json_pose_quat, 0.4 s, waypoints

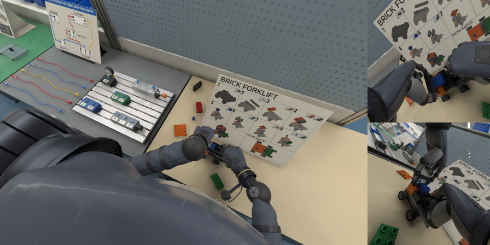R 347 -45 846, 34 34 -88, 62 62 48, 0, tips 21 44 80, 17 48 125, 6 44 75, -10 40 66, -22 39 59. L 347 30 887, 1 -5 -100, -100 1 -1, 37, tips 15 -12 124, 15 -84 125, 6 -45 63, -10 -43 56, -22 -42 51. Base. Head 25 62. Camera 104 27 1493, 43 20 -88, 42 -91 0
{"right": {"position": [0.347, -0.045, 0.846], "rotation": [0.096, 0.374, 0.894, 0.229], "gripper": 0.000, "thumb": [0.021, 0.044, 0.080], "index": [0.017, 0.048, 0.125], "middle": [0.006, 0.044, 0.075], "ring": [-0.010, 0.040, 0.066], "little": [-0.022, 0.039, 0.059]}, "left": {"position": [0.347, 0.030, 0.887], "rotation": [0.015, 0.703, -0.711, 0.022], "gripper": 0.037, "thumb": [0.015, -0.012, 0.124], "index": [0.015, -0.084, 0.125], "middle": [0.006, -0.045, 0.063], "ring": [-0.010, -0.043, 0.056], "little": [-0.022, -0.042, 0.051]}, "base": [0.000, 0.000, 0.000], "head": [0.436, 1.083]}

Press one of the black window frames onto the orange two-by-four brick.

{"right": {"position": [0.348, -0.045, 0.838], "rotation": [0.093, 0.373, 0.896, 0.222], "thumb": [0.022, 0.044, 0.080], "index": [0.018, 0.045, 0.124], "little": [-0.022, 0.039, 0.060]}, "left": {"position": [0.348, 0.030, 0.884], "rotation": [0.016, 0.703, -0.711, 0.017], "gripper": 0.036, "thumb": [0.015, -0.011, 0.124], "index": [0.015, -0.085, 0.125]}, "head": [0.434, 1.082]}
